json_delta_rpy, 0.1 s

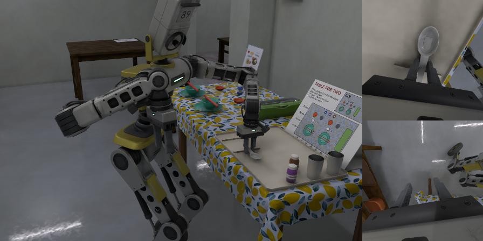R 270 -400 247, 8 -5 -100, -84 53 -9, 56. L 398 124 22, 0 0 -100, -67 -74 0, 22. Base. Camera 758 -1217 714, -43 82 -37, 89 46 -1

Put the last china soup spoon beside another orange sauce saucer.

{"left": {"grip": 0.00}}
